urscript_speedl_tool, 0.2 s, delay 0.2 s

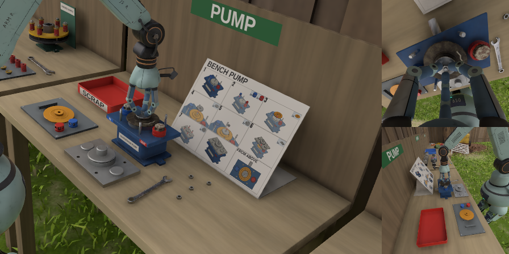R -76 615 1214, 1 100 0, -15 1 -99, 14, tips 0 -15 146, 13 7 146, -13 8 146. Base. Camera 758, 6 48 88, 99 -12 0

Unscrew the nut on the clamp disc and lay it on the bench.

speedl(in_tool([0.002, 0.001, 0.000, -0.03, 0.01, -0.49]), a=5)
rq_move(255)
set_thumb([0.000, -0.012, 0.000])
set_index([0.018, 0.009, -0.005])
set_middle([0.016, -0.009, -0.005])
set_base([0.000, 0.000, 0.00])
